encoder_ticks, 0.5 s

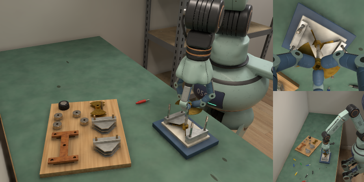R joints -19 13 114 -4 43 -56, 385 139 105, 0 1 -100, 22 98 1, 12, tips 0 -15 131, 11 6 131, -12 7 132. Torso joints 223. Base. Camera 890 457 497, -59 -62 -52, -74 67 3
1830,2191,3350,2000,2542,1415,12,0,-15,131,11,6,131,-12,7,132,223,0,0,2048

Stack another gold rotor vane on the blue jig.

1831,2200,3357,2000,2524,1416,0,0,-6,126,-1,-1,123,1,0,122,223,0,0,2048
